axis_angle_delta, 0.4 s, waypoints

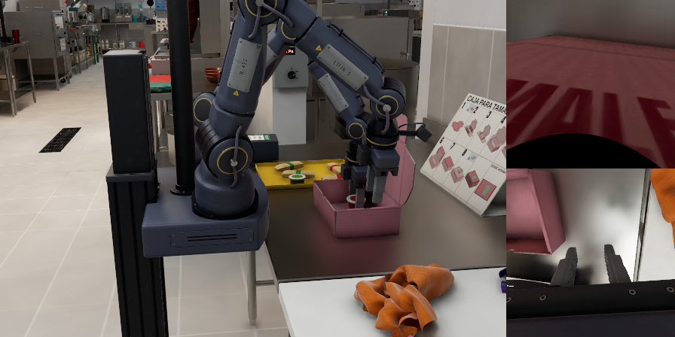R 383 -274 962, 0 26 -97, 1 -97 -26, 35. L 437 38 823, 0 12 -99, 1 -99 -12, 53. Base. Camera -1 -1405 1366, 10 95 -28, 99 -11 -2

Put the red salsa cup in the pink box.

right position: 0.0 0.0 0.0
left position: -0.1 0.0 0.0; rotation: -0.48 -0.84 -0.26 0.2; gripper: 6.8
base: 0.0 0.0 0.0
